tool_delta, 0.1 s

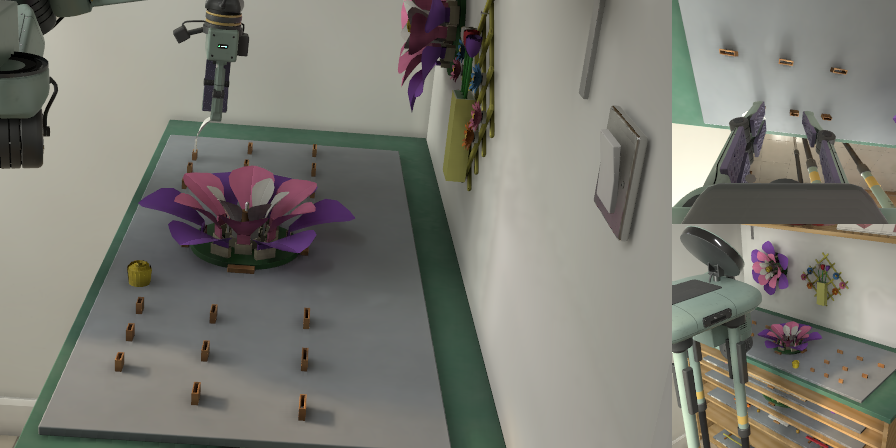R -174 564 1856, -5 100 -2, 15 -1 -99, 48. Base. Camera 695, 3 39 92, 100 -8 0

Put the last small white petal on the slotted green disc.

R493462502502499514500 B500500500
